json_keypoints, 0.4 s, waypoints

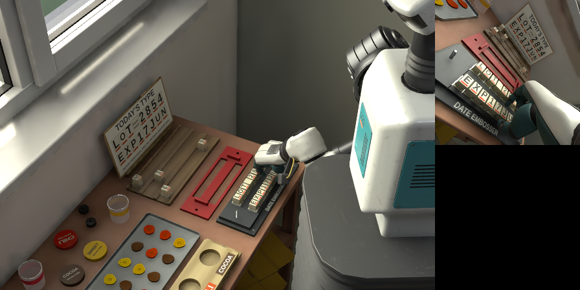R 175 -417 48, -12 -24 -96, 87 -50 2, 17, tips 15 24 125, 16 69 126, 6 44 67, -10 40 59, -22 39 53. Base. Camera 333 821 1275, -1 -74 -67, -100 2 -1
{"arm": {"points": [188.6, -388.4, 163.5, 158.5, -407.5, 47.5, 190.7, -425.9, 48.1], "thumb": [14.9, 24.2, 124.5], "index": [15.5, 68.6, 125.6], "middle": [6.2, 44.0, 66.7], "ring": [-9.9, 40.0, 58.6], "little": [-21.6, 39.5, 52.8]}, "base": [0.0, 0.0, 0.000]}

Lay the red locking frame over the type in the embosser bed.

{"arm": {"points": [229.1, -405.8, 189.6, 203.9, -416.6, 71.3, 236.1, -435.0, 71.9], "thumb": [15.0, 24.5, 124.5], "index": [15.5, 69.1, 125.6], "middle": [6.2, 44.6, 71.3], "ring": [-9.9, 40.1, 63.7], "little": [-21.4, 39.2, 58.3]}}
